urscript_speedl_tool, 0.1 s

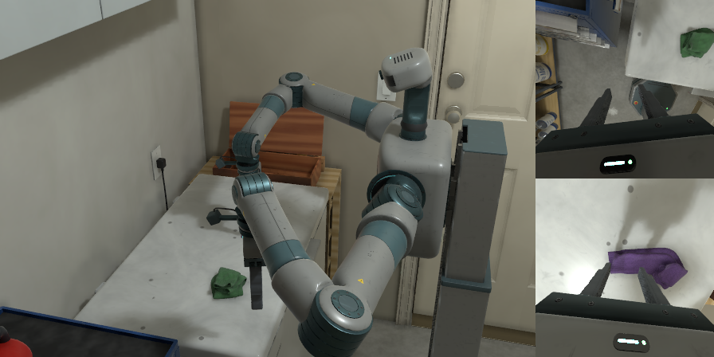R -70 939 1592, 3 99 11, 24 -11 96, 64. L -41 812 1033, 0 100 0, -4 0 100, 63. Base. Camera 1854, -1 45 89, 100 2 0

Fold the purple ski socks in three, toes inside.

speedl(in_tool([-0.001, -0.005, 0.013, 0.00, 0.00, 0.00]), a=5) # right
rq_move(127) # right
speedl(in_tool([0.000, 0.000, 0.000, 0.00, 0.00, 0.00]), a=5) # left
rq_move(130) # left
set_base([0.000, 0.000, 0.00])
